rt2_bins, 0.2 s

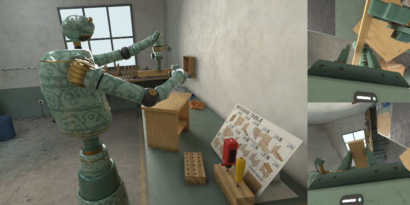R 610 41 1248, 26 97 -1, 0 -1 -100, 39. L 519 74 1267, -1 -1 -100, -26 -97 1, 50. Base. Camera 73 -1051 1443, 31 89 -32, 93 -35 -7

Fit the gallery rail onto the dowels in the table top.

0 128 128 128 128 128 128 255 128 128 116 127 127 128 140 128 128 128
